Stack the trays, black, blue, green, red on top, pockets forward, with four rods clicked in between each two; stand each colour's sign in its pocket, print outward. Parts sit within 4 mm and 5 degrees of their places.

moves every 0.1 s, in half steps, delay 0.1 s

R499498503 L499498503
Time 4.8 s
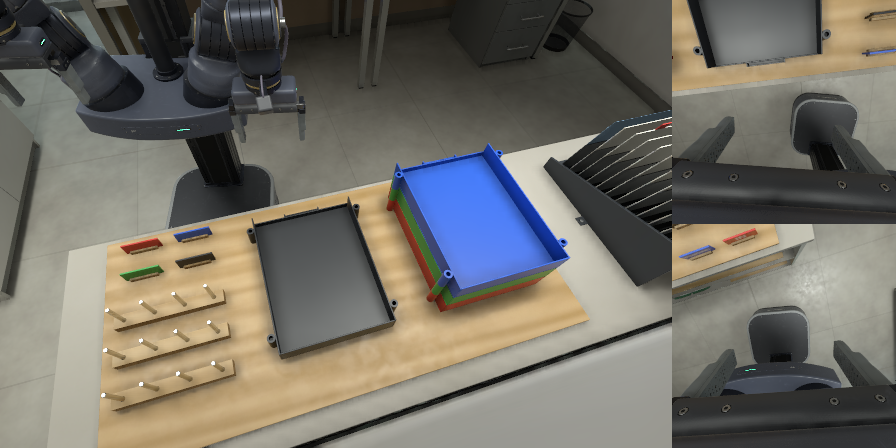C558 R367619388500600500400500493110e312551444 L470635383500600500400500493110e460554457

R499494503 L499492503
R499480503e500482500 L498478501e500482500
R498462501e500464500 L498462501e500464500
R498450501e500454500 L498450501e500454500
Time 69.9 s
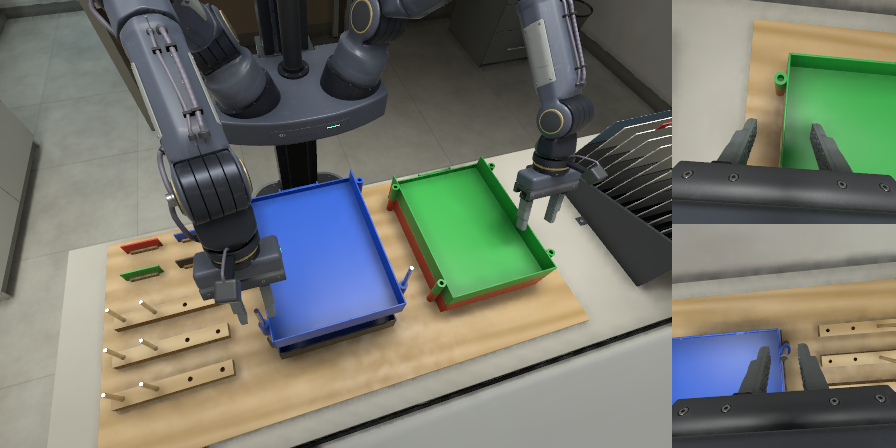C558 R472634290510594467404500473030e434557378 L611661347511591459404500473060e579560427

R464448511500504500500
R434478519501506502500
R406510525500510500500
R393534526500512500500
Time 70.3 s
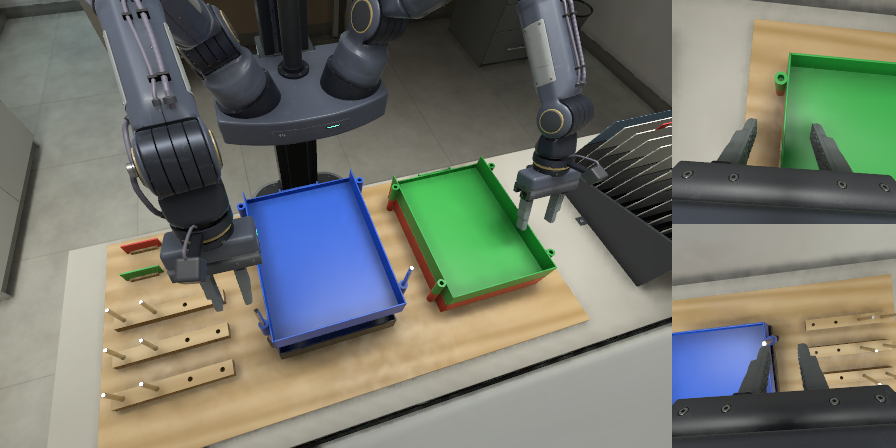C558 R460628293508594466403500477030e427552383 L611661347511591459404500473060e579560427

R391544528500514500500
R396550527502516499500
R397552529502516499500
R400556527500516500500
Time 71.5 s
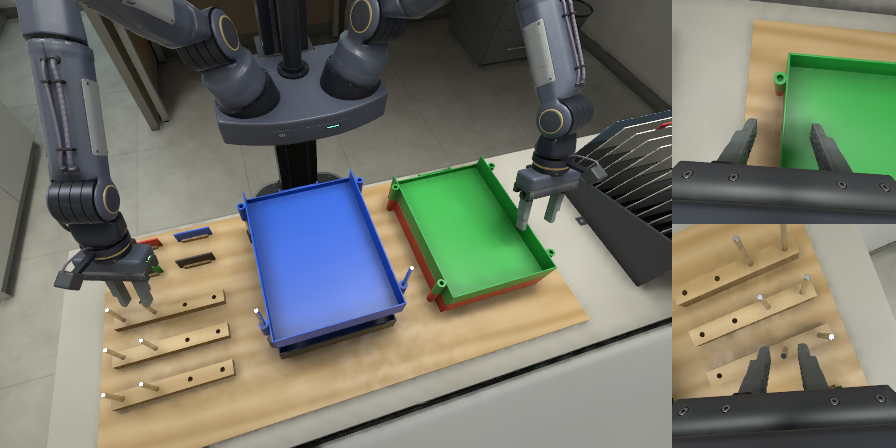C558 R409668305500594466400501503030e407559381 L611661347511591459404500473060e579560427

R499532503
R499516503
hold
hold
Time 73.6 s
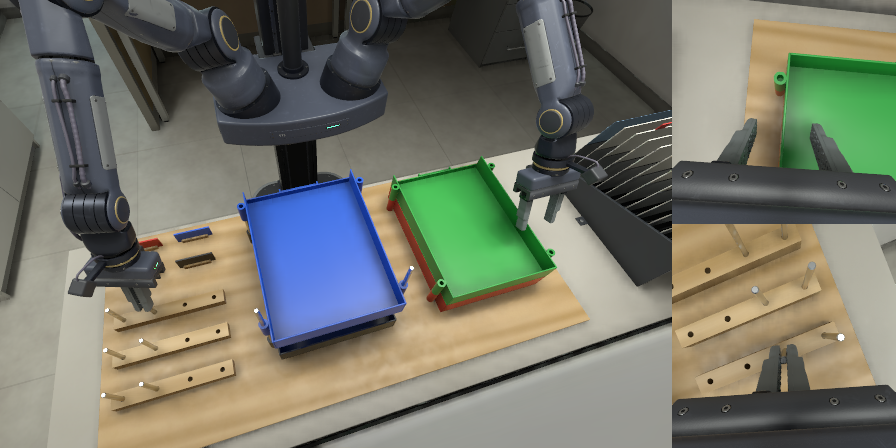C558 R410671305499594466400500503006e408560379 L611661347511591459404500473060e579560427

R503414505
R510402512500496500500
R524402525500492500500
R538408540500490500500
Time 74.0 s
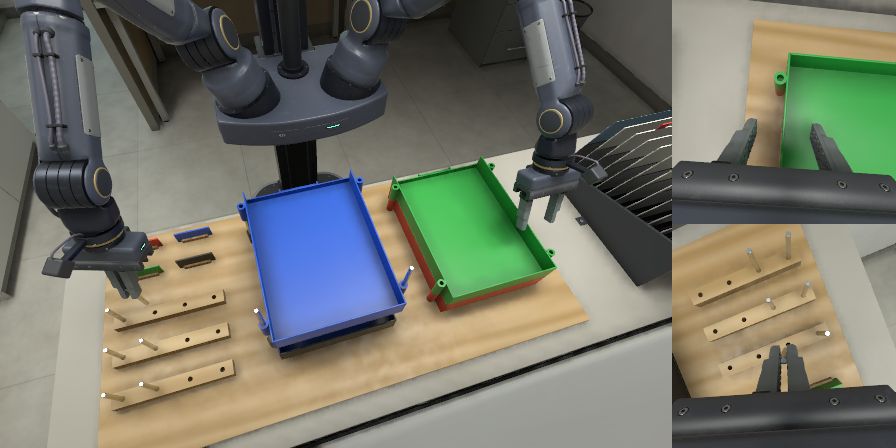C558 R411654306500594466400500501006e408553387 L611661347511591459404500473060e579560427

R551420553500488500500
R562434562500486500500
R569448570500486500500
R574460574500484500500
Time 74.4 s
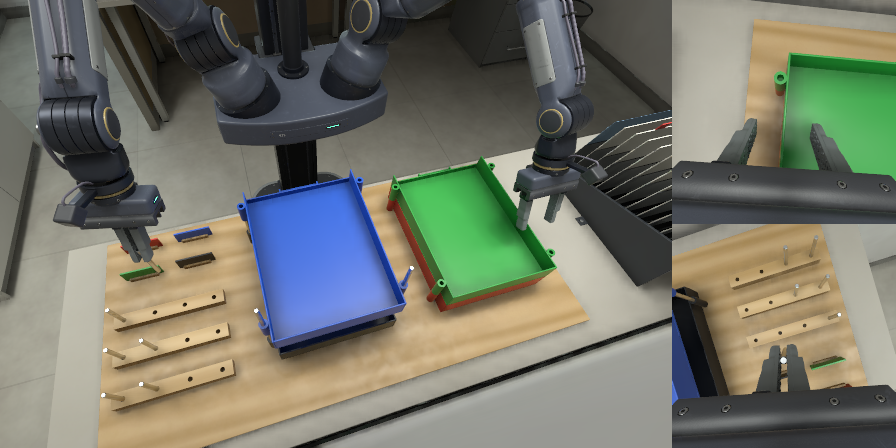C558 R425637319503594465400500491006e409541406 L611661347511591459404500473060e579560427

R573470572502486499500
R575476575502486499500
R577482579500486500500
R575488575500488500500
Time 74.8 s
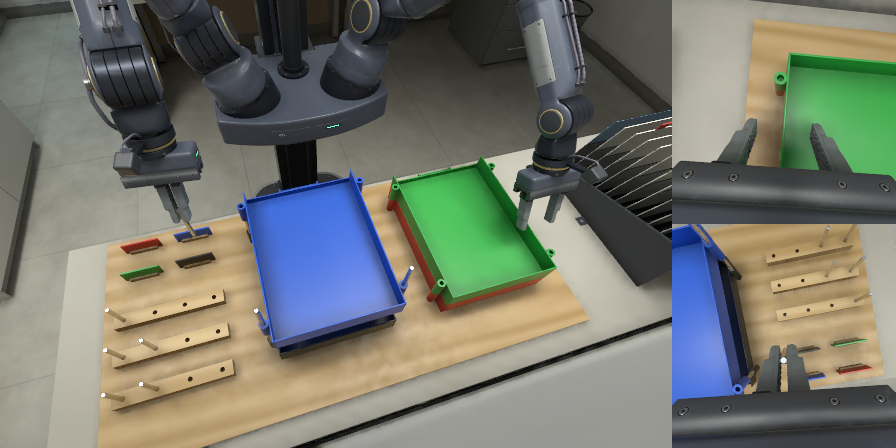C558 R440632335507594466402500481006e408537417 L611661347511591459404500473060e579560427

R570494571500490500500
R559502562502492499500
R547506551502494499500
R531510533
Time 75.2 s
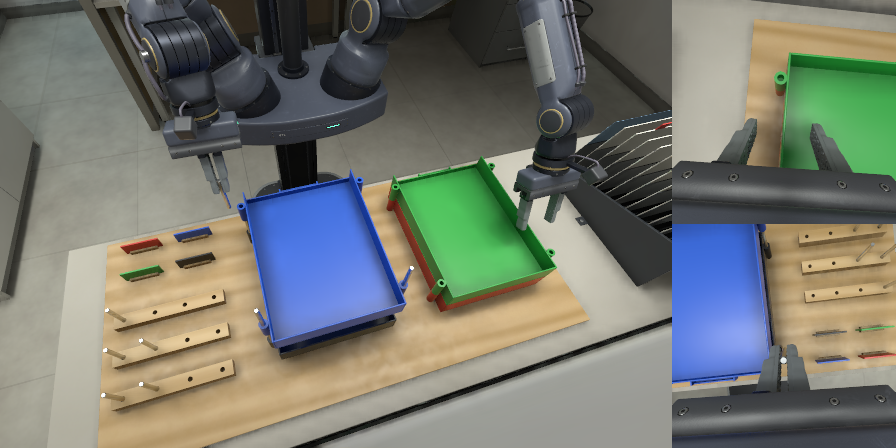C558 R453632348509594467403500475006e408536422 L611661347511591459404500473060e579560427

R515516516500498500500
R503516505
hold
hold
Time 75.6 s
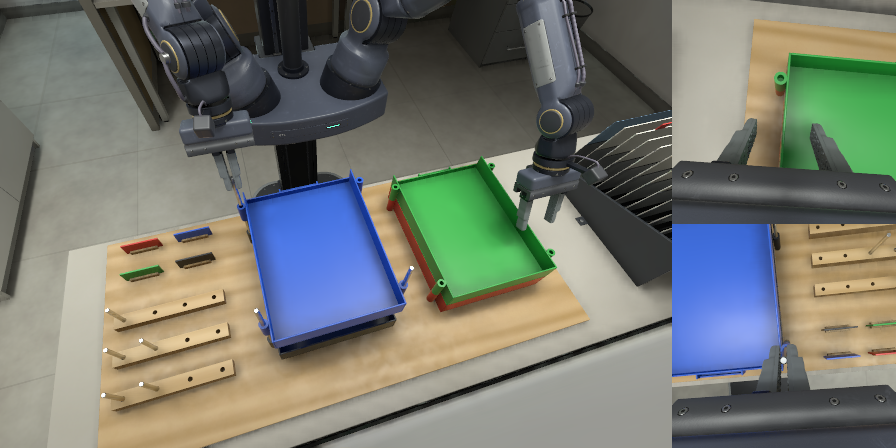C558 R455634350509594467403500474006e409536421 L611661347511591459404500473060e579560427

hold
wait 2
R496500501
hold
hold
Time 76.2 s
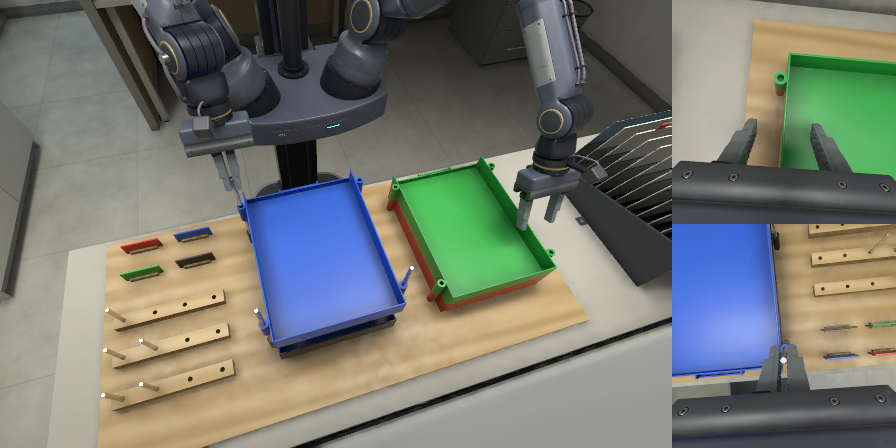C558 R455635350509594467403500474006e409536421 L611661347511591459404500473060e579560427

hold
R499502503
R499506503
R498512501
R498516501
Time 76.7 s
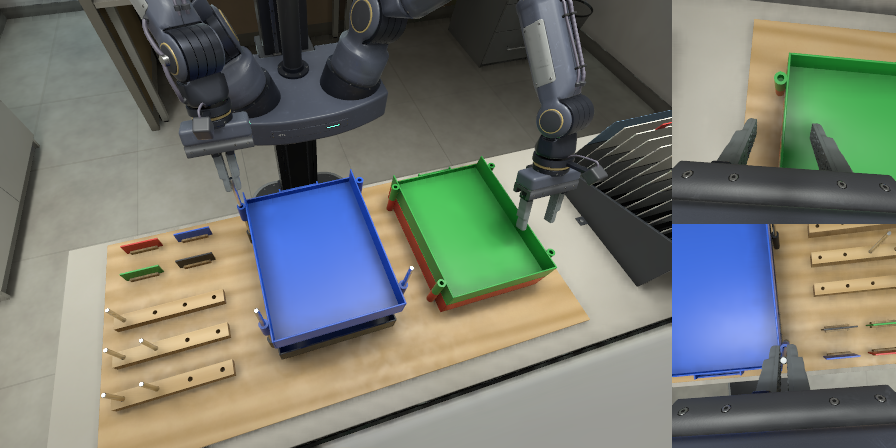C558 R455636350509594467403500474006e409537420 L611661347511591459404500473060e579560427

R499520503
R499520503
R498520501
R497516502
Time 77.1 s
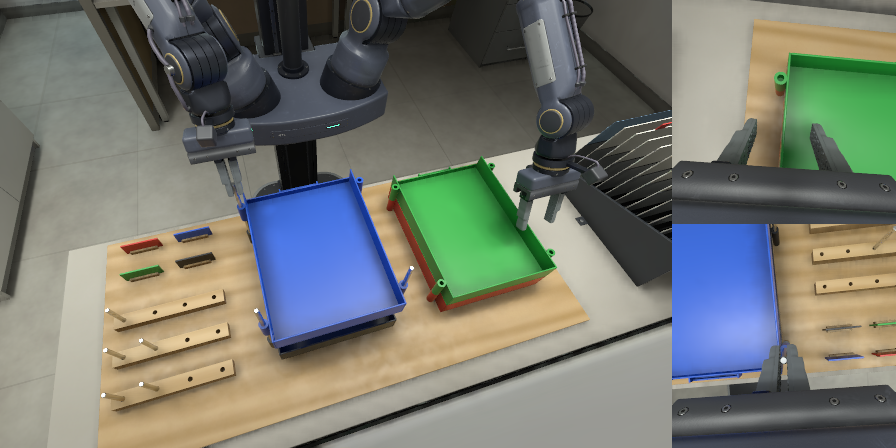C558 R455639350509594467403500474006e410537418 L611661347511591459404500473060e579560427

R497516502
R497514502
R497502502
R497492502
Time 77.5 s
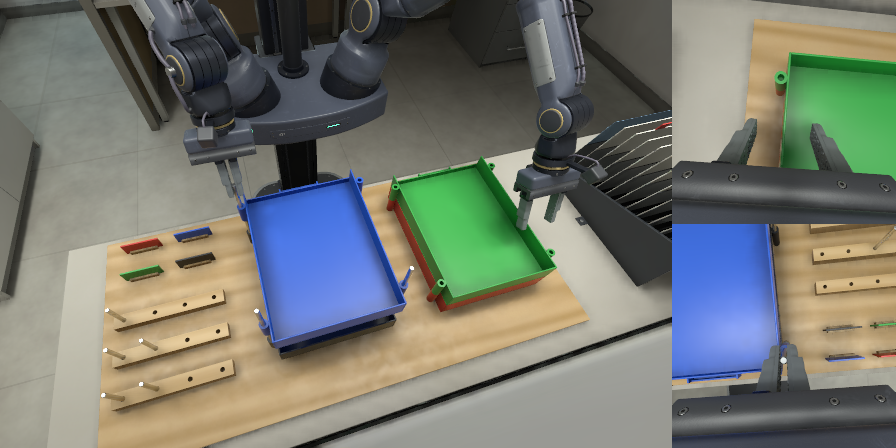C558 R455640350509594467403500474006e410537417 L611661347511591459404500473060e579560427

R498488501
hold
hold
hold
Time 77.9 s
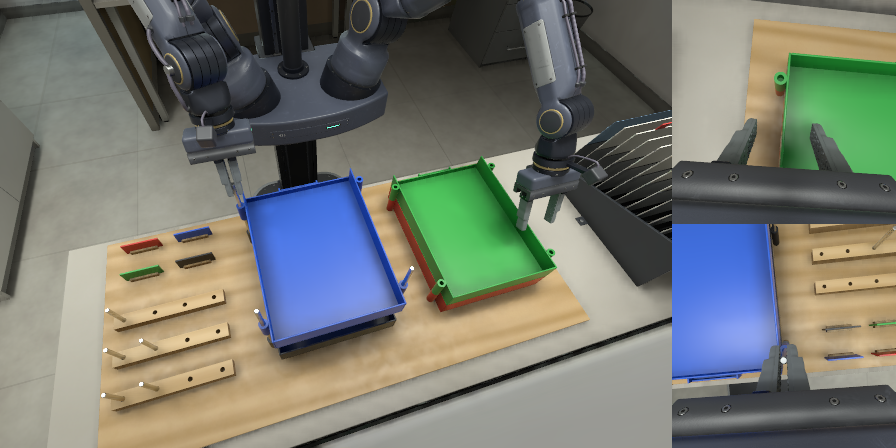C558 R455639350509594467403500474006e410537418 L611661347511591459404500473060e579560427

R498502501499500498524
R498506501
R498506504
hold
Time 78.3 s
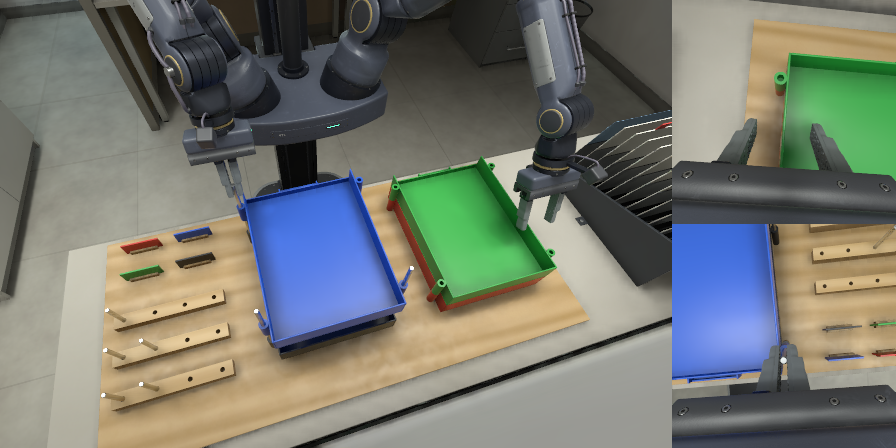C558 R455640350509594467403500474016e410537418 L611661347511591459404500473060e579560427

R498496501
R498488501
R498470501
R498452501
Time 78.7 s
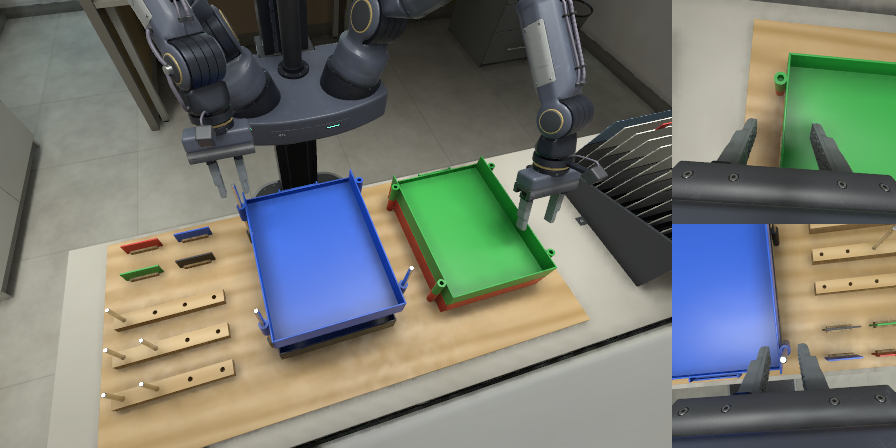C558 R455637350509594467403500474030e409537419 L611661347511591459404500473060e579560427

R491440489
R480444473500502500500
R461468444500504500500
R448496419497506499500
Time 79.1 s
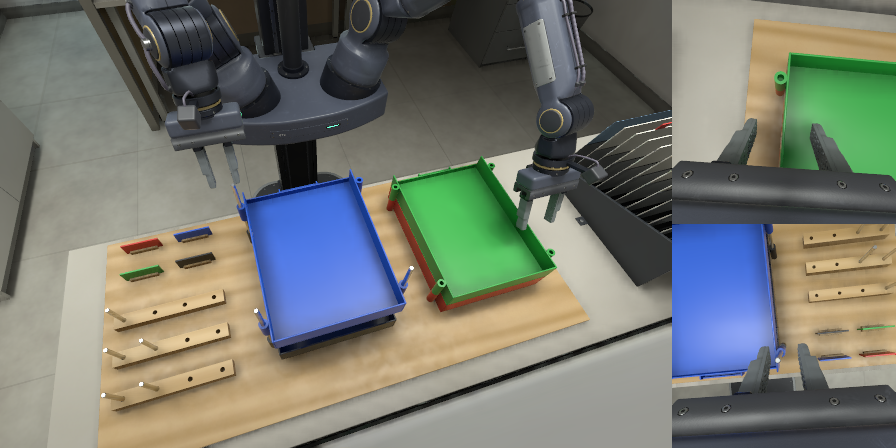C558 R452627345509594467403500475030e407536423 L611661347511591459404500473060e579560427

R440518411497508499500
R438526409496510501500
R440534411496512501500
R440540411496512501500
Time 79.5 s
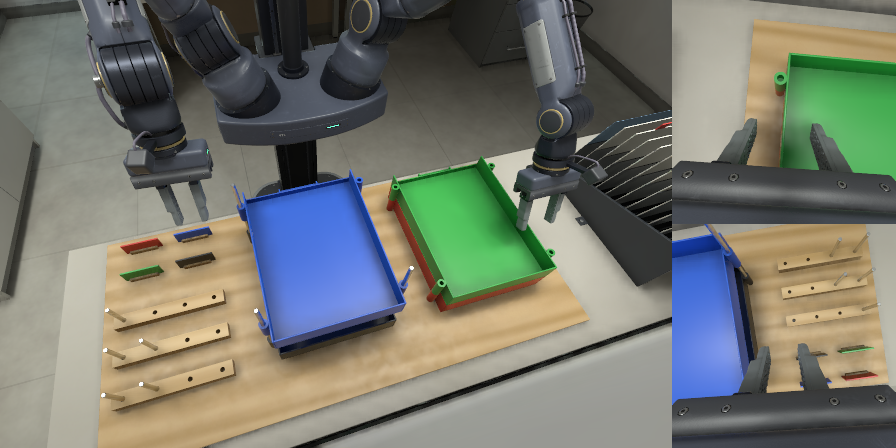C558 R440631326507593465402500481030e410538413 L611661347511591459404500473060e579560427

R442544414494512499500
R441548417494512499500
R445554419494512499500
R445560419496512501500e493552423
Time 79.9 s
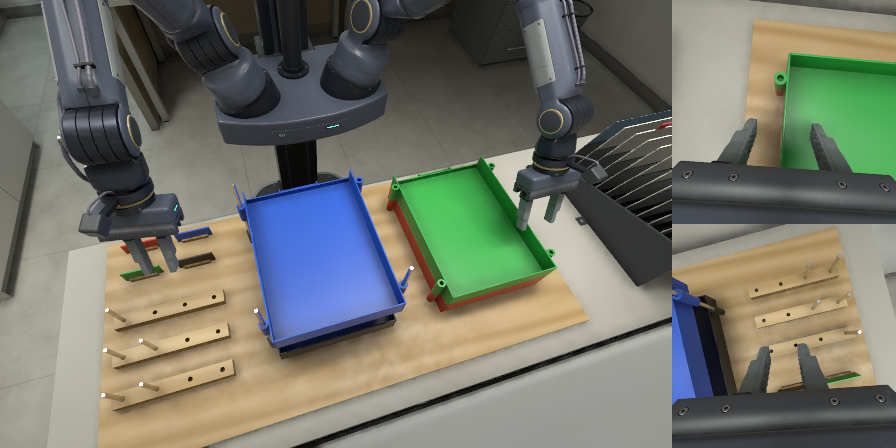C558 R427642305504592461400500490030e411547394 L611661347511591459404500473060e579560427

R451564425496510501500
R453570431494510499500
R462578441494508499500
R471580455496506501500
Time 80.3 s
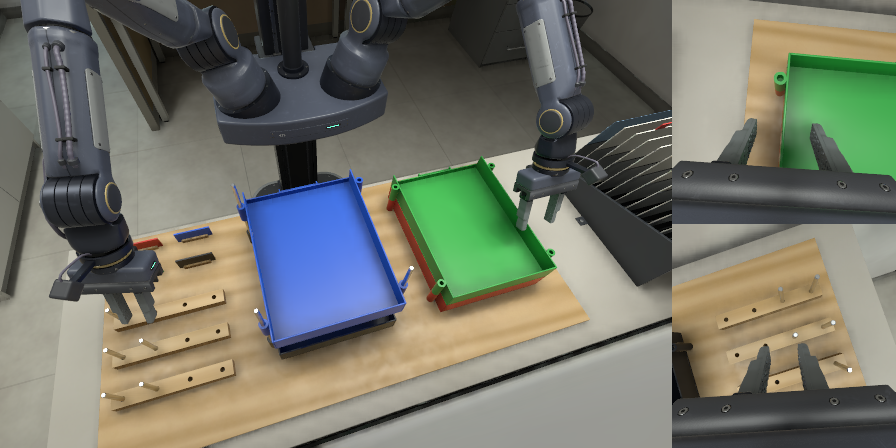C558 R418655292502591459400501497030e410556382 L611661347511591459404500473060e579560427

R483574473
R491562489498502501500
R499544498
R501530502
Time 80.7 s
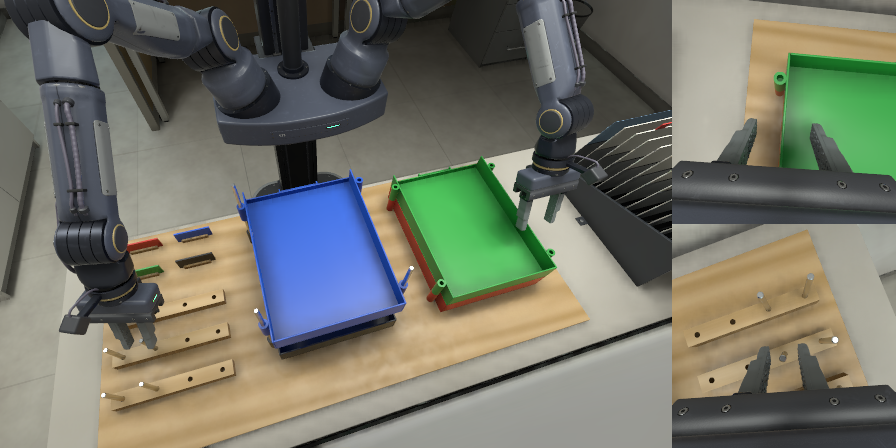C558 R414670286500591458400500499030e410567373 L611661347511591459404500473060e579560427

hold
R499504503
hold
hold
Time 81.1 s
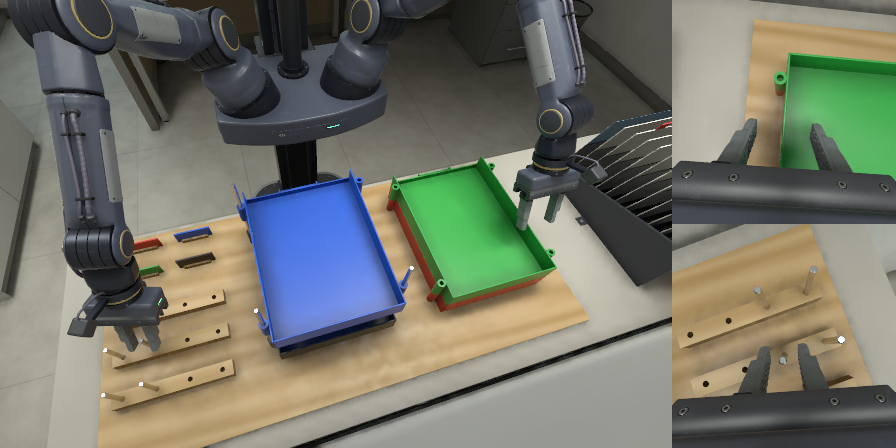C558 R415673286500591458400500499030e410569371 L611661347511591459404500473060e579560427

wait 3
R501498504
hold
R501496502
hold
hold
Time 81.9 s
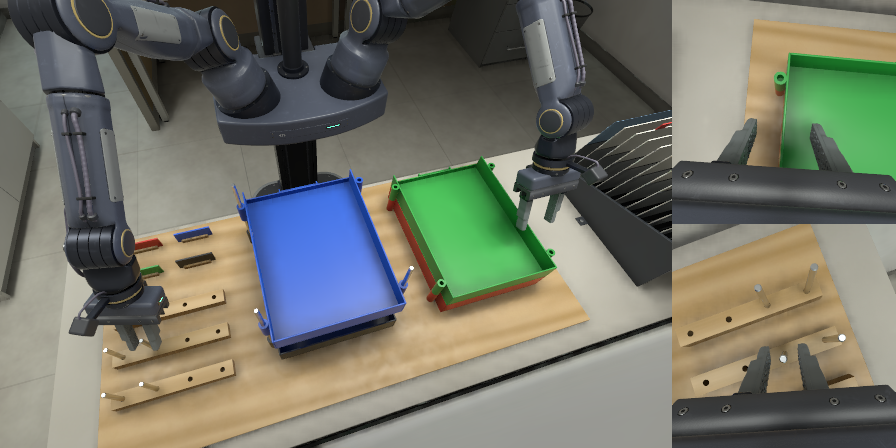C558 R415673286500591458400500499030e410569371 L611661347511591459404500473060e579560427

R499500503500500500470
hold
hold
hold
hold
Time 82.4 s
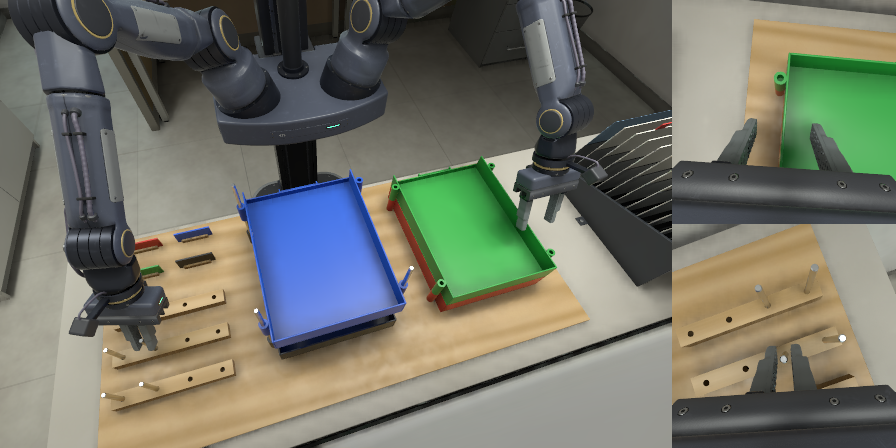C558 R415673286500591458400500499008e410569371 L611661347511591459404500473060e579560427

hold
R498486501
R498464501
R502434503
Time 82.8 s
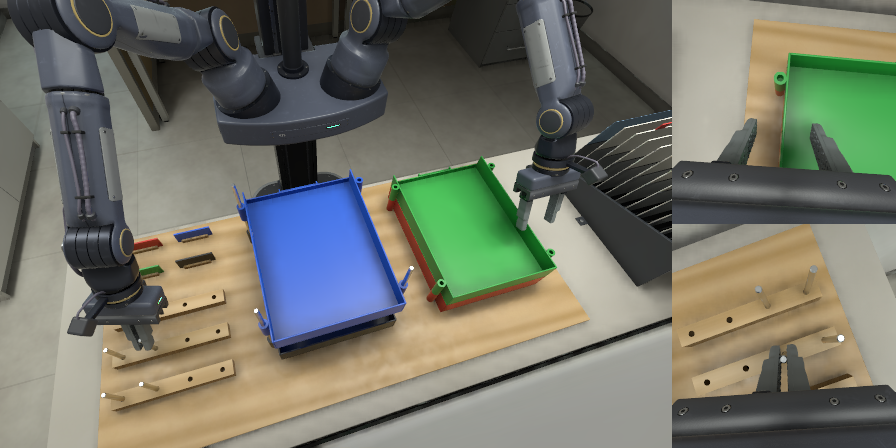C558 R415670286500591458400500499006e410567372 L611661347511591459404500473060e579560427

R507410507
R521404517500496500500
R541410533500492500500
R560422549500488500500
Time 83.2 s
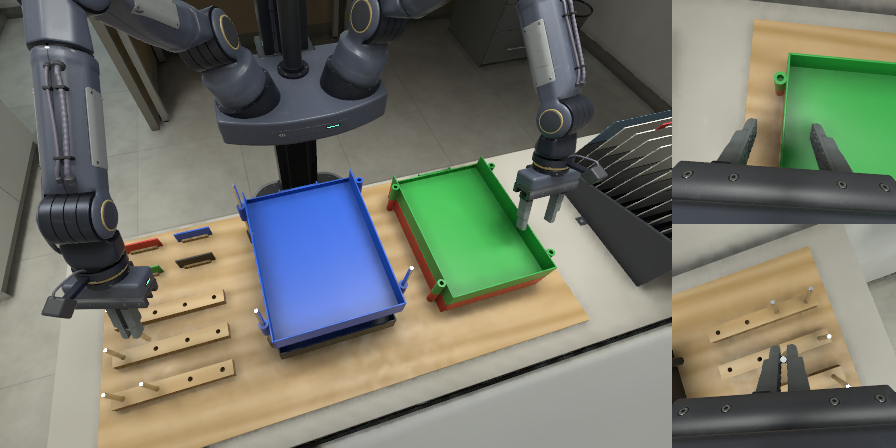C558 R419651290501591458400500496006e411557381 L611661347511591459404500473060e579560427

R573436557500486500500
R578448561500484500500
R583456565502484499500
R581464566502484499500
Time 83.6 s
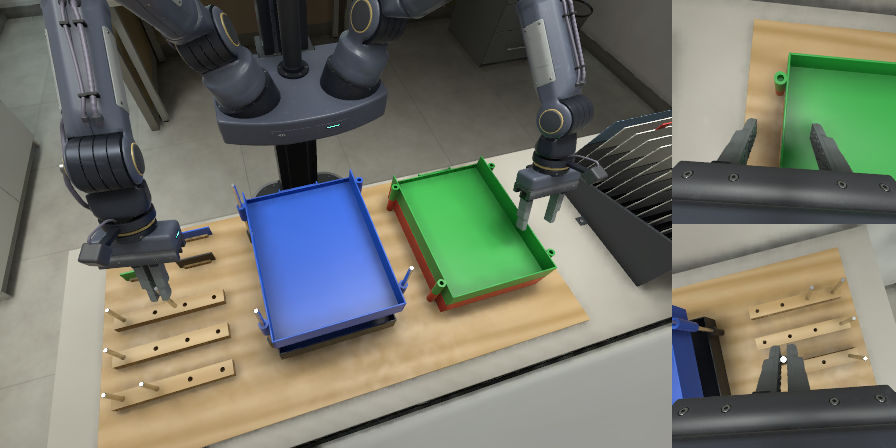C558 R433641301505590458401500487006e413549390 L611661347511591459404500473060e579560427

R584470567500482500500
R585474569500480500500
R588476569499480498500
R585478569502480499500
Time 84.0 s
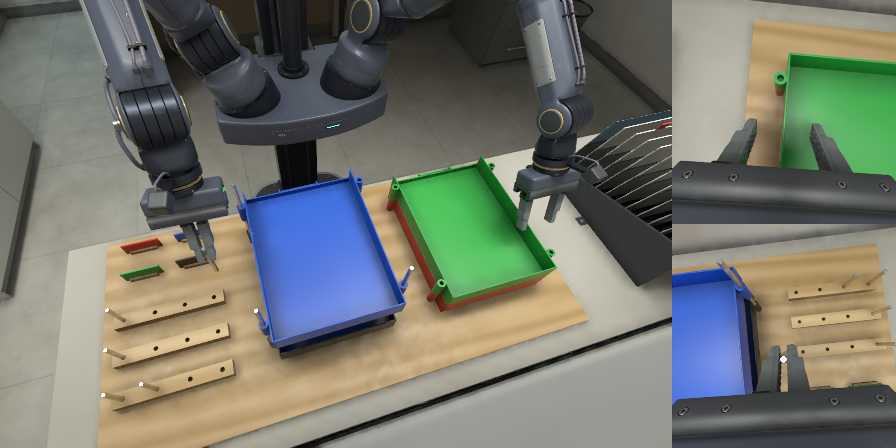C558 R453634317512590459404500472006e416541402 L611661347511591459404500473060e579560427

R588480569502480499500
R586484570500480500500
R586488570500480500500
R587488572500478500500
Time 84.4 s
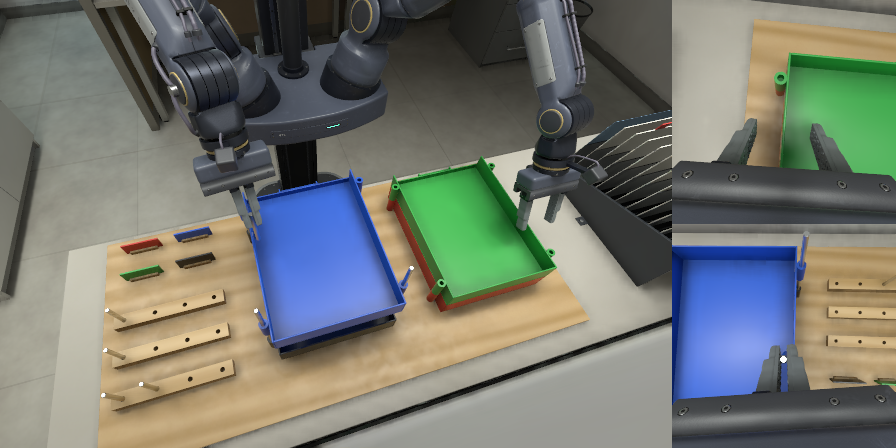C558 R472631332517591461409500459006e418538407 L611661347511591459404500473060e579560427

R587490572502480499500
R587492572502482499500
R590494573500482500500
R587496572500482500500e527500494
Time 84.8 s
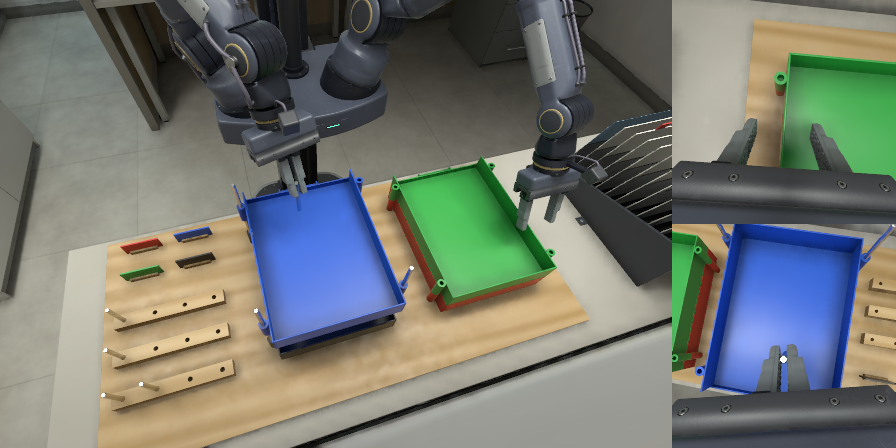C558 R488629345522591464415500448006e421537409 L611661347511591459404500473060e579560427

R587498572499484498500
R582502568499488498500
R581504566500488500500
R570508557502490499500
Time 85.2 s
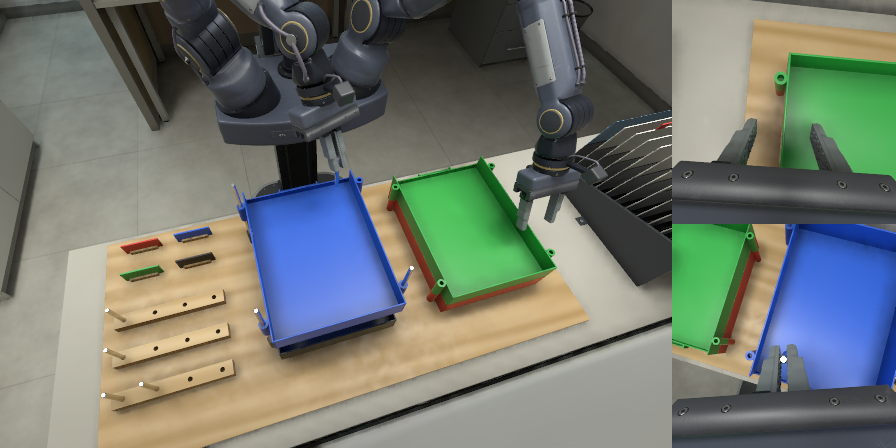C558 R506629359526591466421500439006e428537408 L611661347511591459404500473060e579560427

R555514545502494499500
R533518529
R513520516
R499516506
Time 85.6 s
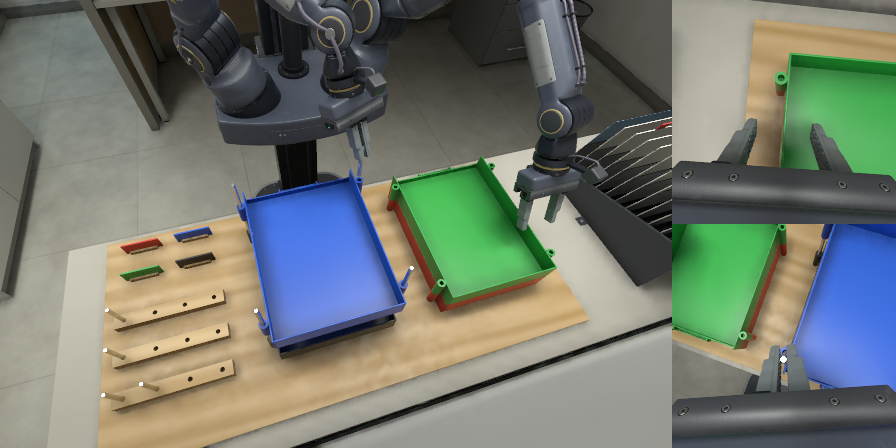C558 R517633368527591468423500436006e438537407 L611661347511591459404500473060e579560427

hold
R497500499
hold
hold
hold
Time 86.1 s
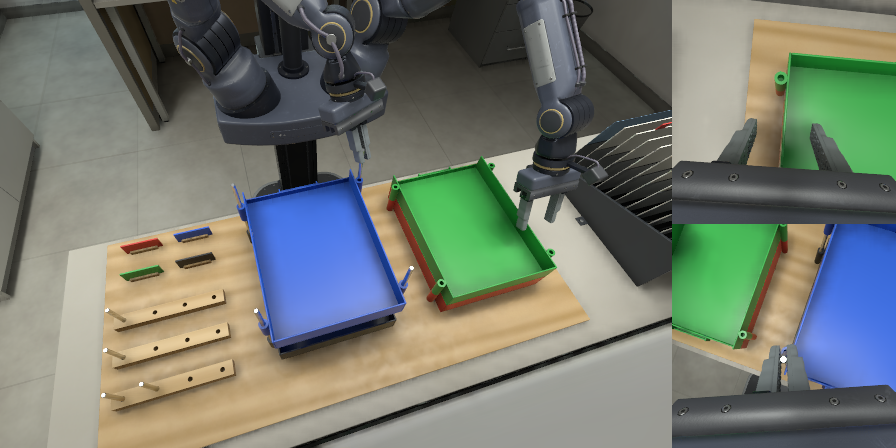C558 R517635368527591468423500436006e439538407 L611661347511591459404500473060e579560427

hold
R496498501
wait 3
R498502501
R498506501
R498512501
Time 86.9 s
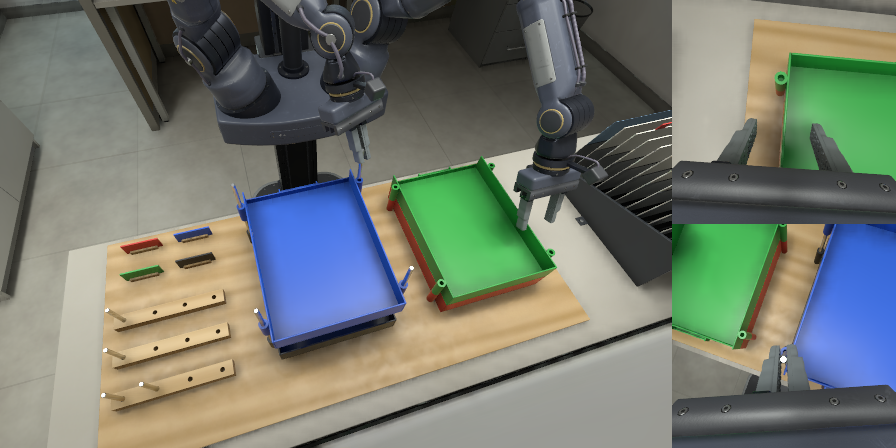C558 R516635368527591468423500436006e439538407 L611661347511591459404500473060e579560427

R498516501
R497520502
R497520502
R497520502
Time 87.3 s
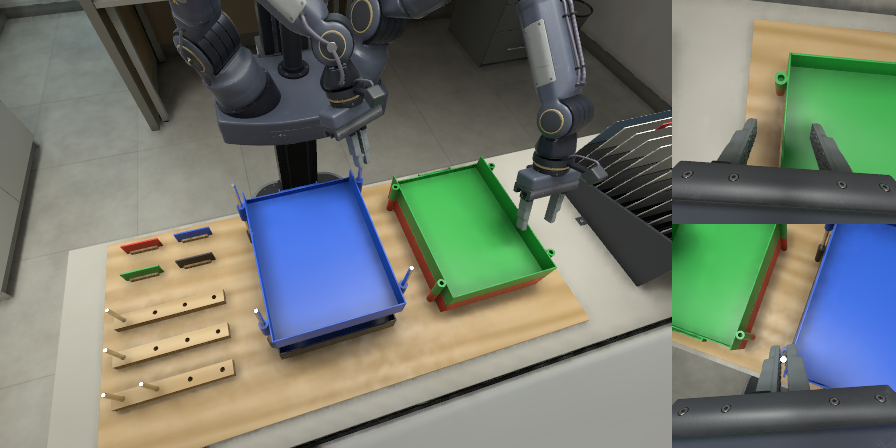C558 R517638367527591468423500436006e441538406 L611661347511591459404500473060e579560427

R497518502
R497516502500498500500
R496512501
R496500501
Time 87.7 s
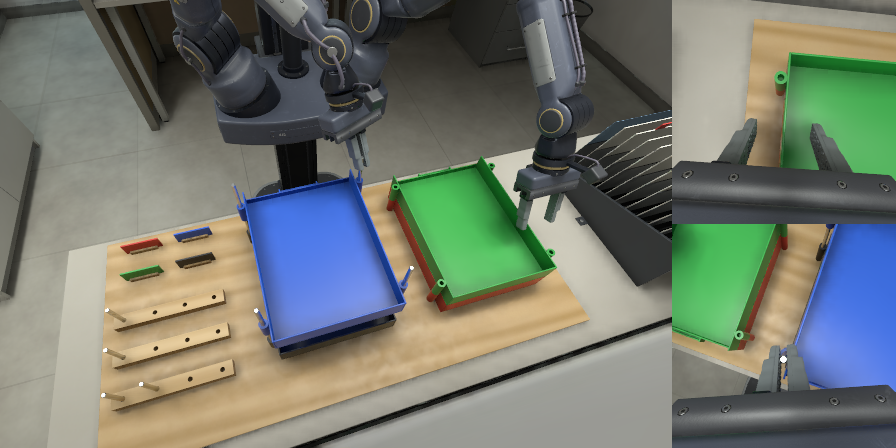C558 R517640367528590467424500435006e442538406 L611661347511591459404500473060e579560427

R496490501
R497488502
R497488502
hold
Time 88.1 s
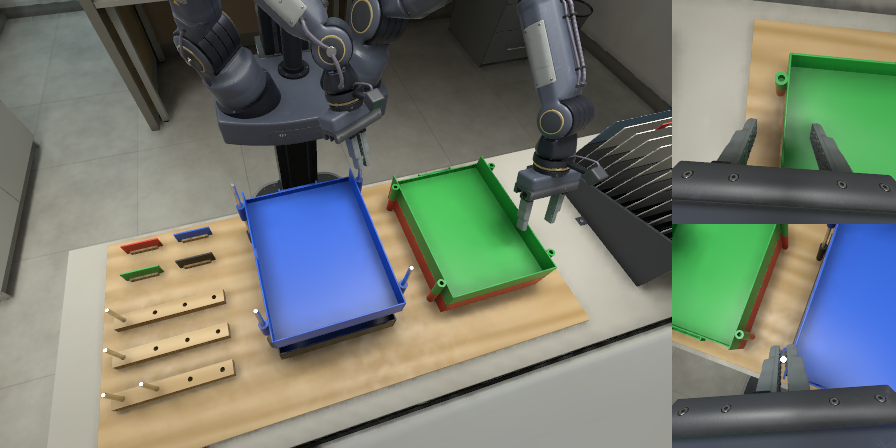C558 R517639367527591468424500435006e441538406 L611662347511591459404500473060e579560427

hold
R498500501498500501540
R498506501498500501540
R497504502500500500540
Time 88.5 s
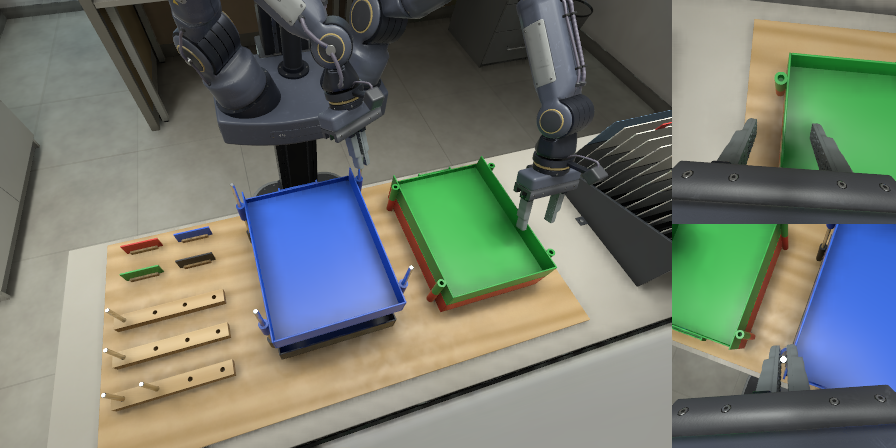C558 R517639367527591468424500435006e441538406 L611661347511591459404500473060e579560427

R497498502499500498540
R497494502499500498540
R498490501500500500527
R498472501
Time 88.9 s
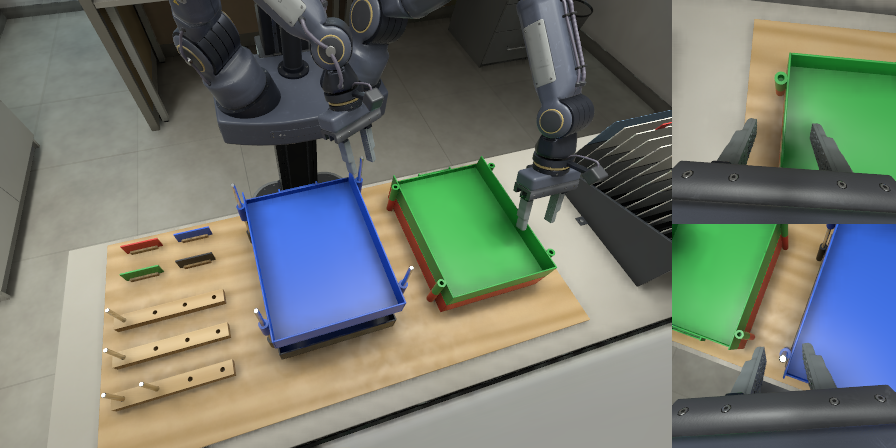C558 R516639368528591468424501435055e441538406 L611661347511591459404500473060e579560427

R502458499500502500500
R526464495500508500500
R556482490498514501500
R579510487500524500500
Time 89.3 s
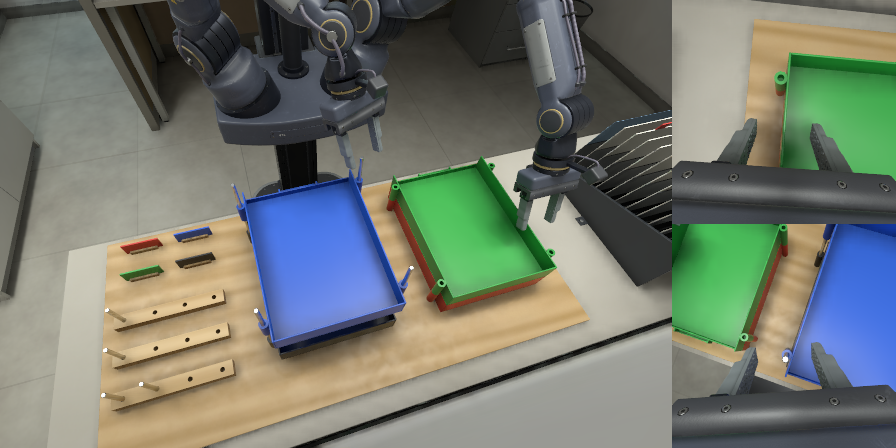C558 R520632367526591467421500438060e443538407 L611661347511591459404500473060e579560427

R586534485500532500500
R580554484500536500500
R572566486499536498500 L497498502
R553576490499532498500
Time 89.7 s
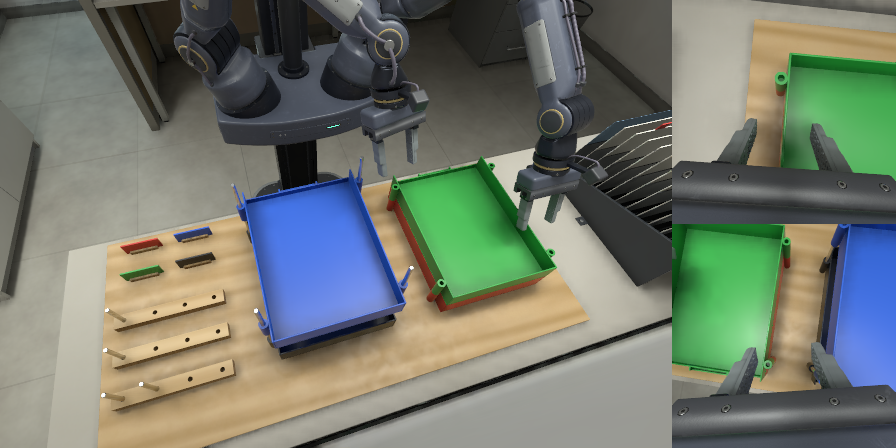C558 R536638364519591463411500455060e461544405 L611661347511591459404500473060e579560427

R534578494499524498500
R517574496499514498500
R504560499499506498500
R498542501
